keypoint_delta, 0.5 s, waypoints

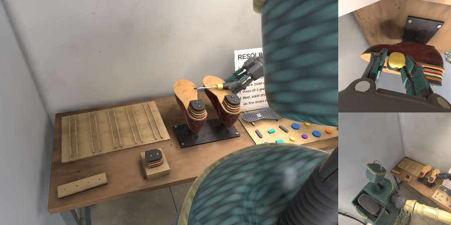R 301 632 884, -68 73 -9, 12 -1 -99, 46. Base. Camera 822, 2 67 74, 100 -3 0

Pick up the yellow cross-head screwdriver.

R546567505430372492430373492 B500500500
